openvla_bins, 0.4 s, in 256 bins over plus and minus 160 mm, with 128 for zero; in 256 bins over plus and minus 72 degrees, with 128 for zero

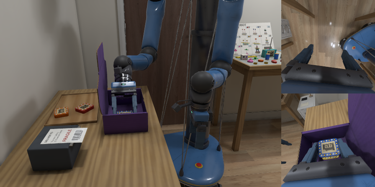R -58 71 764, 8 88 -48, -100 6 -7, 65. L 212 168 787, 0 93 36, 3 -36 93, 94. Base. Camera 1211, -3 -92 -38

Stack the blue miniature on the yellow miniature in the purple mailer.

128 128 128 128 128 128 216 128 128 128 128 128 128 255 128 128 128
